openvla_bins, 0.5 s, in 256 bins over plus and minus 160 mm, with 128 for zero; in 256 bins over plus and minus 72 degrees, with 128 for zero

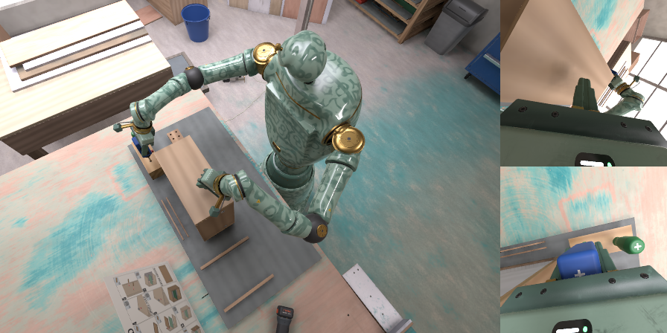R -447 -74 1119, -32 58 75, -56 -75 35, 42. L -166 60 916, -66 3 75, -61 -61 -51, 0. Base. Camera 1183, 4 -45 -89

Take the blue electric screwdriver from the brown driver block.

133 103 89 120 134 129 74 128 128 128 128 128 128 1 128 128 128
